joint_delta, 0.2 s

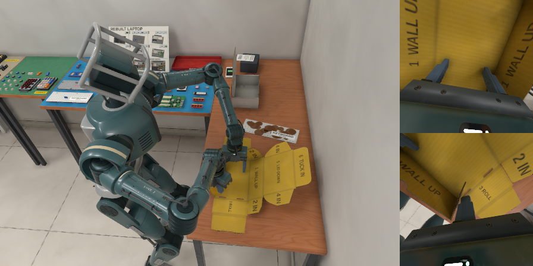R joints 85 28 -103 111 74 -77 27, 400 -69 58, 10 0 -99, 85 -51 9, 0. L joints 88 28 -113 96 89 -58 -24, 447 82 16, 0 -15 -99, -100 2 0, 79. Torso joints 386. Base. Camera 506 -780 1099, -16 70 -70, 99 15 -8

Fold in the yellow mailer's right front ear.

R489463502492491494531501 L492498497493500505496501 B500500500
